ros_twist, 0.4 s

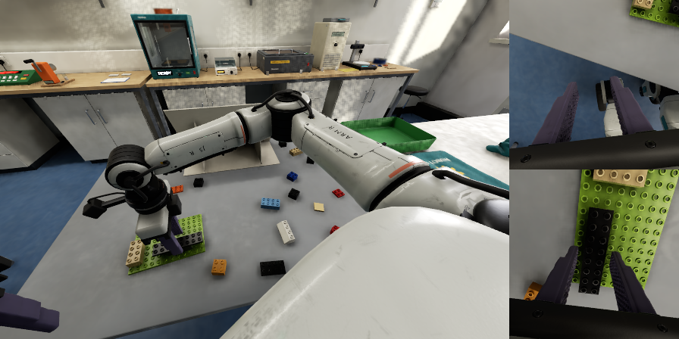R 435 -27 46, 0 0 -100, 93 -36 0, 45. L 361 189 152, 0 0 -100, 0 -100 0, 45. Base. Head -39 41. Camera 136 -53 490, 59 -47 -66, -63 -78 0

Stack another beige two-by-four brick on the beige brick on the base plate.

right_twist: {linear: {x: -0.066, y: -0.144, z: 0.058}, angular: {x: 0.00, y: 0.00, z: -0.19}}
right_gripper: {position: 0.045}
left_twist: {linear: {x: 0.000, y: 0.000, z: 0.000}, angular: {x: 0.00, y: 0.00, z: 0.00}}
left_gripper: {position: 0.045}
cmd_vel: {linear: {x: 0.000, y: 0.000}, angular: {z: 0.000}}
head: {pan: 0.00, tilt: 0.00}
